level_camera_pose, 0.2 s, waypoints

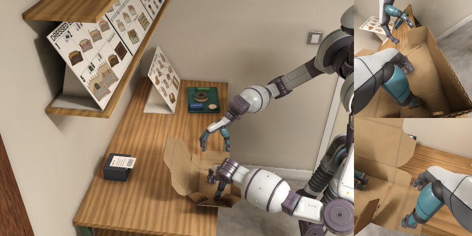R 194 1247 1530, 1 94 -35, -99 7 14, 100, tips 22 -2 153, 30 118 154, 6 118 154. L 170 1285 1280, -21 98 1, 9 3 -100, 84, tips 20 -5 153, 29 -109 155, 6 -109 154. Base. Camera 2149, 0 57 82, 100 0 0
R548812633501594465401507514100t500500500i500500500m500500500 L542821570479598501509503400084t500500500i500500500m500500500 B500500500

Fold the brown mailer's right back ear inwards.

R536811633506592462402513517100i500499500 L543824570480598501509503400082t502498500
